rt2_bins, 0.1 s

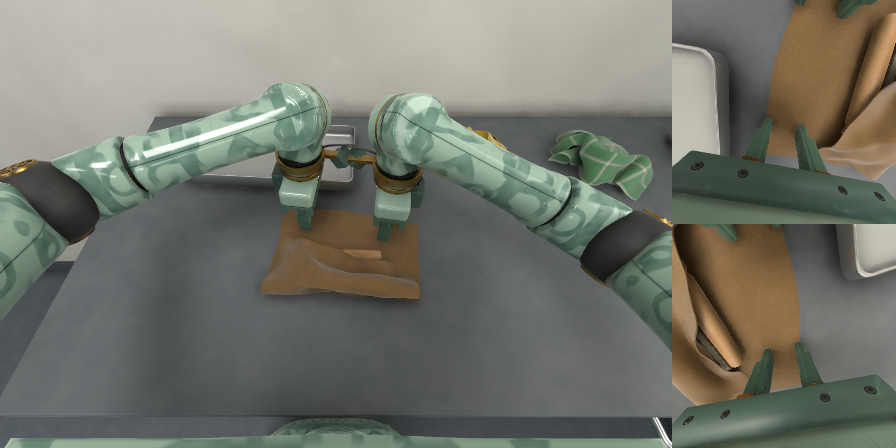R 462 -85 874, 0 0 -100, 99 -16 0, 30. L 486 51 873, 0 0 -100, -99 14 0, 33. Base. Head 0 55. Camera 156 0 1317, 57 0 -82, 0 -100 0

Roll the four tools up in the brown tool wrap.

0 128 128 128 128 128 128 178 128 128 128 128 128 128 179 128 128 128 128 128
